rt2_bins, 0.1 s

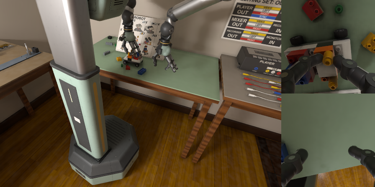R 342 -244 815, 0 0 -100, -1 -100 0, 60, tips 0 -39 145, 23 99 132, 0 38 146, -23 103 129. L 350 15 831, -1 -7 -100, 7 100 -7, 12, tips 0 16 143, 23 -82 144, 0 -14 147, -23 -85 143. Base. Camera -510 -574 1299, 68 37 -63, 52 -85 7

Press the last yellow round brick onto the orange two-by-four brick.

0 128 128 128 128 128 128 134 128 128 128 128 128 128 128 128 128 128 128 128 128 128 129 128 128 128 228 128 128 128 128 127 127 128 127 128 128 128 128 128 128 128
